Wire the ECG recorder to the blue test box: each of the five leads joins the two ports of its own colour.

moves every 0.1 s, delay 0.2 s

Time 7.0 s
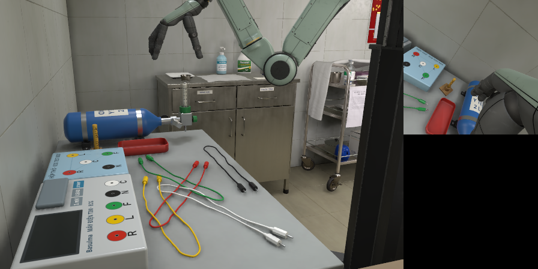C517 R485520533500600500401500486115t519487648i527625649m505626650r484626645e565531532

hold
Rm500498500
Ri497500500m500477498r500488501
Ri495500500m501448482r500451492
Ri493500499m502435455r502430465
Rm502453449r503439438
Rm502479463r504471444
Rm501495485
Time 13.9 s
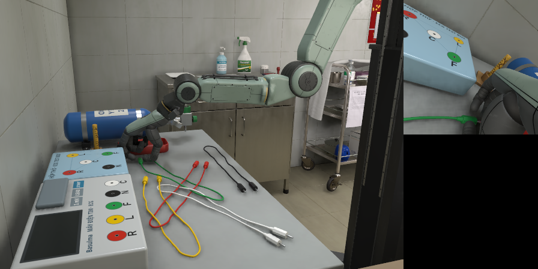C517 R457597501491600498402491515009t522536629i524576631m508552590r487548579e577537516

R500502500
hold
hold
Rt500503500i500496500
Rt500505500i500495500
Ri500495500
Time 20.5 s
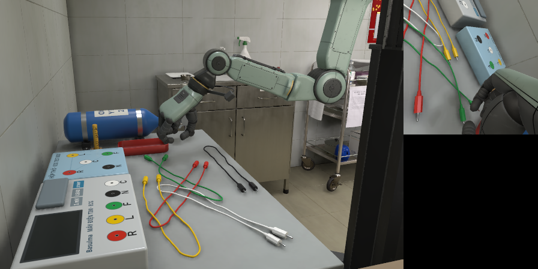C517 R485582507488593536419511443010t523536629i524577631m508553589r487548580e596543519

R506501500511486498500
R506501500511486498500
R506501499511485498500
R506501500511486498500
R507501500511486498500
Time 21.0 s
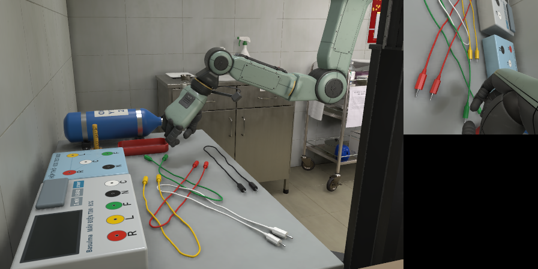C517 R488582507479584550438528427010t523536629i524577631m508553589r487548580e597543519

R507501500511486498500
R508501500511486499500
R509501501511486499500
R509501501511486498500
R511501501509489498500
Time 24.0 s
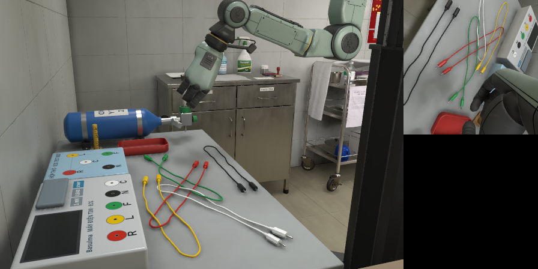C517 R496549508458566562472556422010t523536629i524577631m508553589r487548580e604510519

hold
hold
B504500500
B515500500
R499500500 B528500500
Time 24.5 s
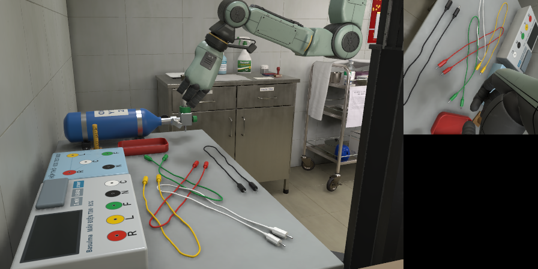C517 R495549508458566562472556422010t523536629i524577631m508553589r487548580e604510519

B539500500
B547500500
B551500500
B552500500
B549500500
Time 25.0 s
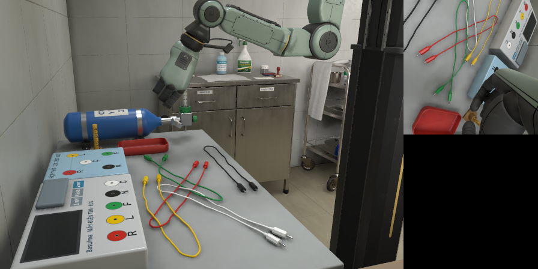C517 R473549505458566562473556422010t523536629i524577631m508553589r487548580e582510516

B542500500
B533500500
B521500500
B509500500
hold
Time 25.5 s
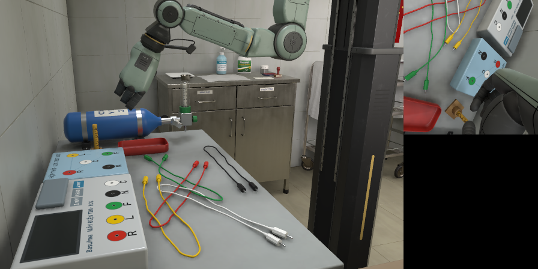C517 R452550502458566562473556422010t523536629i524577631m508553589r487548580e561510513

hold
hold
hold
hold
hold
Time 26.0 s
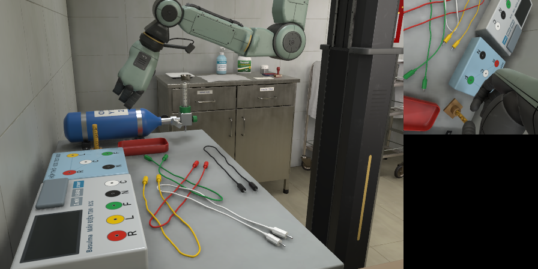C517 R453549502458566562472556422010t523536629i524577631m508553589r487548580e561510513

hold
hold
hold
R510500502500499499500
R521500504501498498500
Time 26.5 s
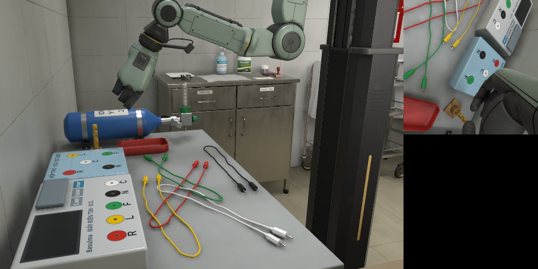C517 R453549502458566562472556422010t523536629i524577631m508553589r487548580e561510513

R525500505502493495500
R523500504504488491500
R517503504505487489500
R513508503504487488500
R509511502504487488500
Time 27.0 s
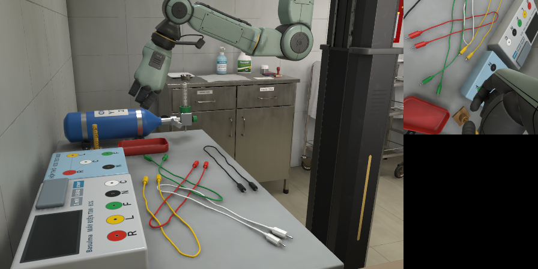C517 R464549504456568559492562422010t523536629i524577631m508553589r487548580e567511515

R506512502504486488500
R504512502504486488500
R503512501504487488500
R503512501504487489500
R502512501504487489500
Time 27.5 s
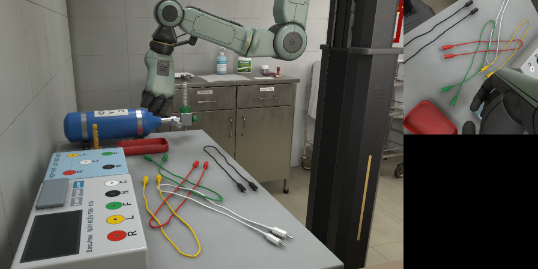C517 R468556505458574553527566429010t523536629i524577631m508553589r487548580e561510513

R501512500504487489500
R501511500504486489500
R502511501504486488500
R501511501504487488500
R500511500504487489500
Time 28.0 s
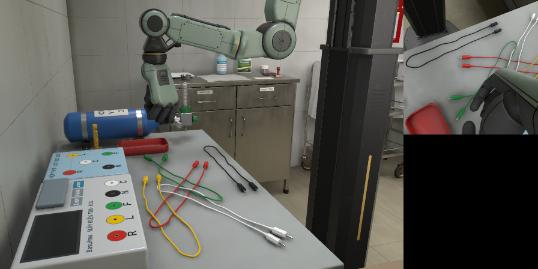C517 R469563505461579548558561446010t523536629i524577631m508553589r487548580e553509511

R501512500504487489500
R501512500504487489500
R501511501504486489500
R501511501504486489500
R500512500504487489500
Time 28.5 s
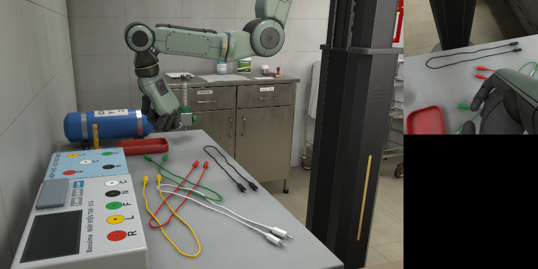C517 R470570505466583544581550469010t523536629i524577631m508553589r487548580e544507508

R500513500504487489500
R500513500504486489500
R501513500504486489500
R500513500504487489500
R500515500504487489500
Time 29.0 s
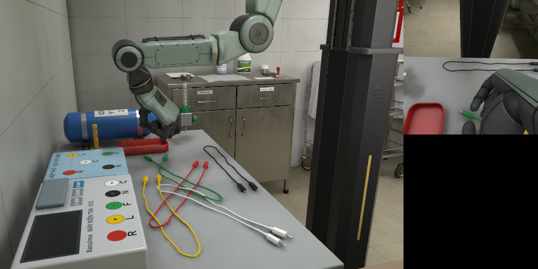C517 R470578505473586543595532496010t523536629i524577631m508553589r487548580e535504504

R500517499504487489500
R500518500504487490500
R500517500503489491500
R500516499501493494500
R500512500500496497500
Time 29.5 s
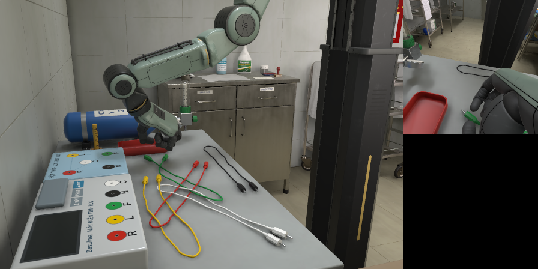C517 R471587505480588544597511521010t523536629i524577631m508553589r487548580e524498498

R500507500
R500502500500500500500
hold
hold
R509505501500503500500
R516511503500505500500
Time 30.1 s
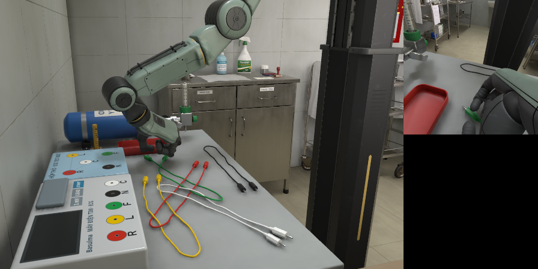C517 R470591505481588544597509525010t523536629i524577631m508553589r487548580e520496496

R511514503
R504514501
R500512499
R499509499
R500505500
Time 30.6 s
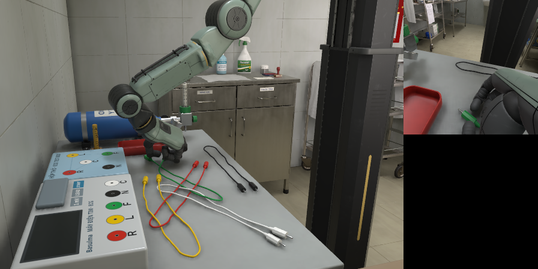C517 R475597506483588545598509520010t523536629i524577631m508553589r487548580e518494495

R500503500t499500500i499500500
hold
hold
hold
Ri499501502
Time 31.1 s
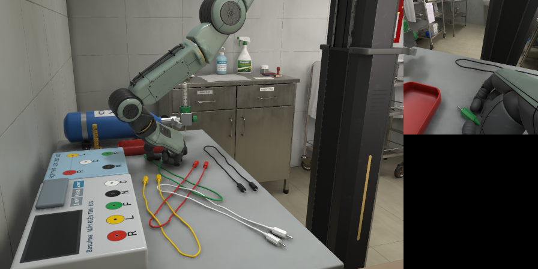C517 R475598506483588545597509521008t522537629i524576629m508553589r487548580e516493494

Rt499499500
Ri499502502
Rt500503500i500498501
Rt500505500i500496501
hold
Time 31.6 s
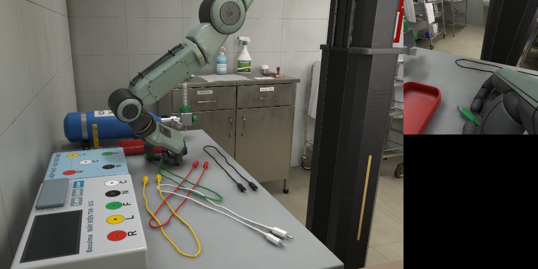C517 R475598506483588544598508521009t522536629i524576630m508553589r487548580e516493494

Rt500503500i500496501
Rt500497500i500499501
Rt500500499i500499500r500500499
Rt501504497i501497498m500500496r500500496
Rt501509496i501493497
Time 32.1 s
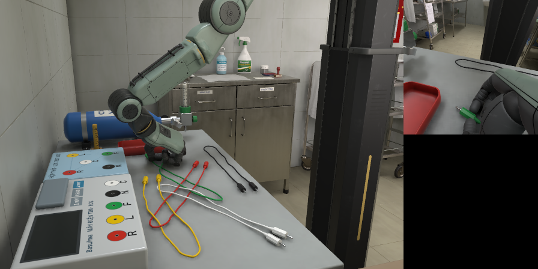C517 R475598506483588544598508520004t522539629i524571630m508553589r487548580e516493494

R499499501m500500496r500500496
R500495501t501506498i501494498m500500496r500500497
R501489500t501504499i501495498m500500496r500500497
R501484500t500502500i500497499m500500496r500500497
R500487500t500501500m500500496r500501497
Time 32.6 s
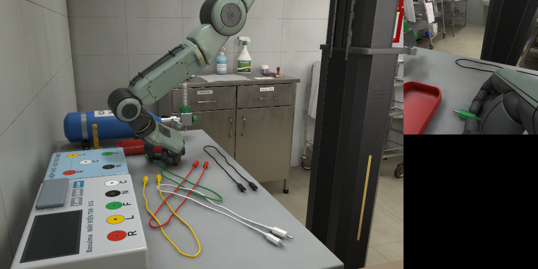C517 R475597506483588544598508520000t522542627i525569629m508553583r487548574e520495496

R500494500t501502500m500500496r500501497
Rr500501497
Ri501497499m500501497
Rm500501499r500501498
R500496500t501506498i501494498r500502499
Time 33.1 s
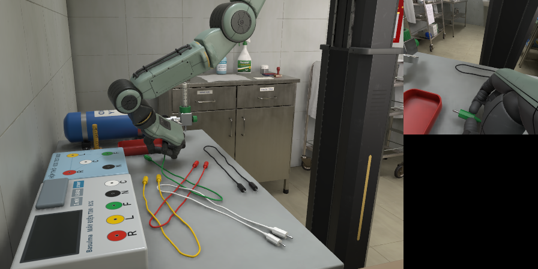C517 R475593506483588544598509520000t522542628i525569629m508553578r487550569e523498497

R500490500t501507497i501493497
R501485500500501502500t501507497
R501483499500501504500t501509497i502491496m500500499
R501482498500501507500t501510496i502489495
R502483497499501510500t502512494i502488493r500500499
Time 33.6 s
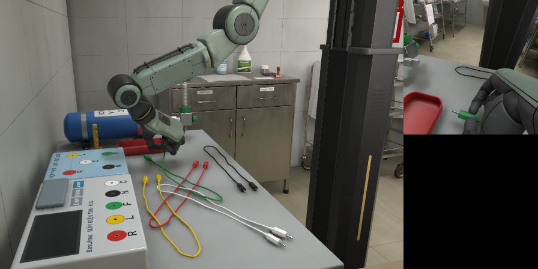C517 R475588506481588544597511520000t522542628i525568630m508554577r487552568e529501499

R503485496499502513500t502514493i502486491
R503485494499502515500t502516492i503485490
R502487492499502517500t503518491i504483489
R502489491499502517500
R503491489499503516500
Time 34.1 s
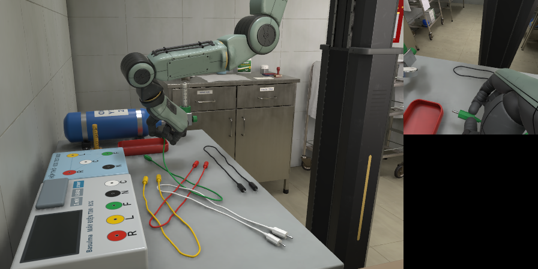C517 R475578503463582543593533516000t522543628i524568631m508554576r487552567e546507504

R503494487499503516500t502515492i503485490
R502497485498502517500t502513493i503486491
R502500485498502517500t502511494i502488492
R502501484499502517500t502509496i499490494m500501499
R503502483499502516500t502507497i499492495
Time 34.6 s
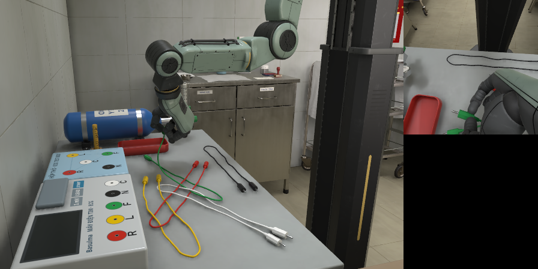C517 R475574496441568544578561511000t522543628i528568631m508554576r487552567e558510508

R502502482498502516500
R502502480498502517500t501509496i502490494
R502502479498501514500t501508497i502491495
R501502479499500509500t501507497i502492495
R500501485499500505500m500499501
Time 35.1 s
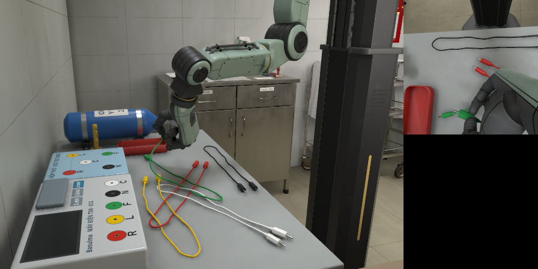C517 R476574486425547546555583506000t522543628i525568630m508555575r487552567e564511509

R500500494
hold
hold
hold
hold
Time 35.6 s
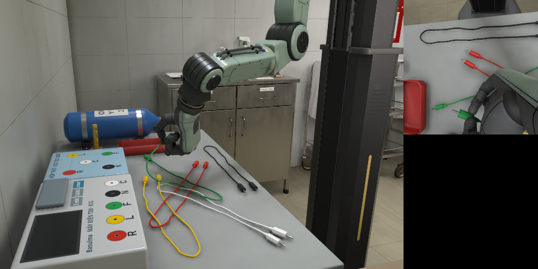C517 R476574481422542546550587505000t522542628i525568630m508554576r487552567e563510508

B505500500
B517500500
B529500500
B536500500
B535500500
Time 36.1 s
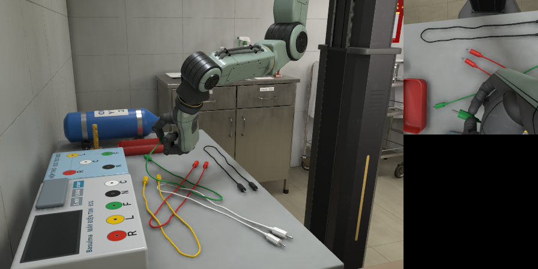C517 R472574480421542545549587505000t522542628i525568630m508554576r487552567e557510508

B525500500
B510500500
hold
hold
hold
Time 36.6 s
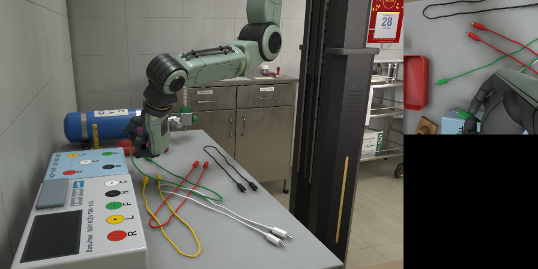C517 R457575478422543546550586505000t522542628i525568630m508554576r487552567e546510506

hold
hold
hold
hold
hold
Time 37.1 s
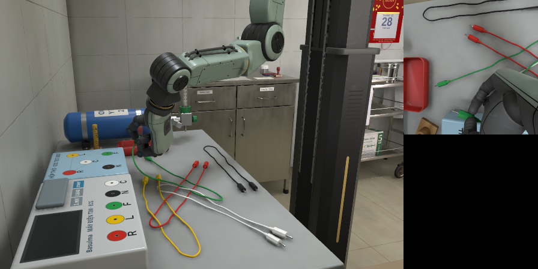C517 R458575478422543545550586505000t522542628i525568630m508554576r487552567e546510506

hold
hold
R500492493498499502500
R501484486496498505500
R502482480493500510500
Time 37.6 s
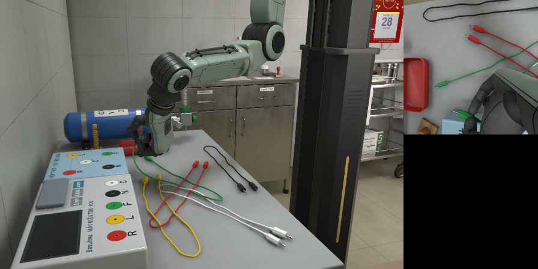C517 R458574478421542545550587505000t522542628i525568630m508554576r487552567e546510506

R502484476491503514500t501506498i501491494
R501487474491504515500
R500490474490505514500
R500493475489505513500t501508497
R500495475489506513500t501509496i502492496
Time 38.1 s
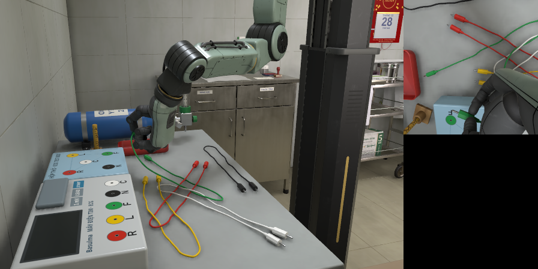C517 R459565465415530543529595490000t522542629i525568630m508554576r487552567e548511507

R500497476488506513500
R500498477488505512500
R500499477487505511500t501511495i501490495
R500500477486505511500t501509496i501491496
R501500479486505510500t501510496i501490495
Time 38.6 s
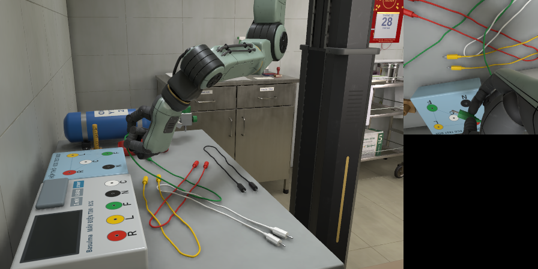C517 R459562452414519547503594467000t522543628i525568631m508554576r487552567e548510504

R501500479486505509500t502512494i503488493
R500500479485505509500t501509496i501491495
R500500479484504508500i501491495
R500500479484503507500
R500499480484503507500t502510495i502490494
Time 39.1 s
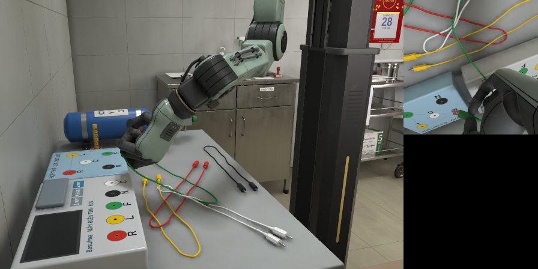C517 R459562440416517552481580443000t522543629i525568631m508554576r487552567e547510500

R500499480483503507500t502509496i502491495
R501499479483503506500
R501499479483502505500
R500500479483502504500t502510495i502490494
R500499478482502504500
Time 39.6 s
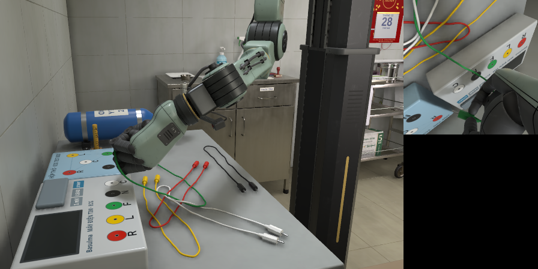C517 R459562428417522551468555423000t522543629i525568631m508554576r487552567e547510498

R500498477482501504500t501510495
R500499476482500503500
R501500475482500502500t502512494i502488493
R501501471482500501500t502511495i502489494
R500504469484499500500t501510495i501490494
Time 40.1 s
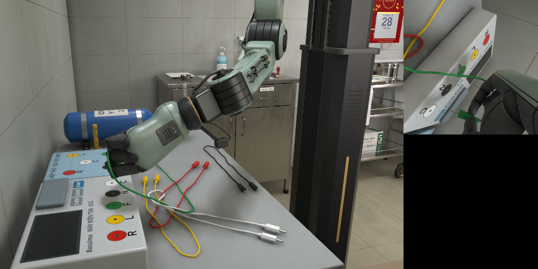C517 R459562415416533544462523410000t522543629i525568631m508554576r487552567e546509494

R500512477491499498500t501512494i501488493
R500517487497499497500t502514493i502486492
R500512495t502516492i503485491
R500504499t503518491i503483490
Rt503517491i499484490
